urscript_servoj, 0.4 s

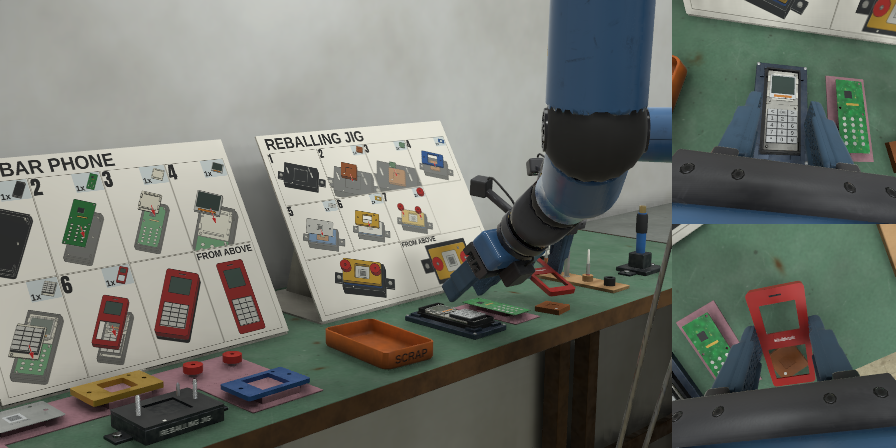R joints -5 3 84 -5 -70 -163, 515 -196 60, 29 -6 -95, -19 -98 1, 47. L joints -44 -2 78 -45 -48 -112, 481 -7 63, 75 1 -66, 2 -100 1, 44. Torso joints 823. Base. Camera -501 931 406, 80 -58 -18, -59 -81 0
servoj([-0.0901, 0.0521, 1.4668, -0.0959, -1.2274, -2.8386]) # right
rq_move(127) # right
servoj([-0.7650, -0.0311, 1.3616, -0.7917, -0.8309, -1.9474]) # left
rq_move(135) # left
set_torso([0.823])
set_base([0.000, 0.000, 0.0000])

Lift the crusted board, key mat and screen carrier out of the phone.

servoj([0.0440, -0.0413, 1.5345, -0.1388, -1.0117, -2.8466]) # right
rq_move(157) # right
servoj([-0.6835, 0.0820, 1.3002, -0.5499, -0.9534, -2.1300]) # left
set_base([0.000, 0.000, 0.0001])
